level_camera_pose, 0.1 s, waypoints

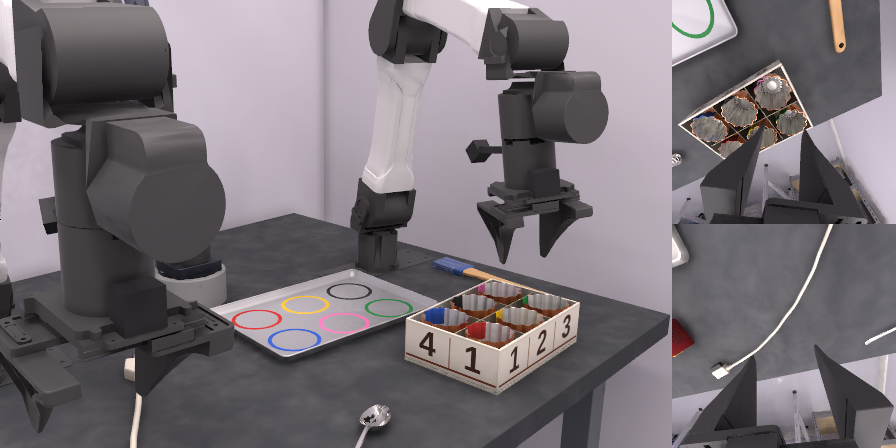R -176 265 478, -3 100 1, 75 1 66, 75. L 225 274 851, 13 99 -4, 98 -13 12, 48. Camera 386, 0 27 96, 100 0 0
R456566370497600501575501566075 L556569463513599496598487512048

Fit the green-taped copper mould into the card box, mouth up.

L556564468512599501598488513049
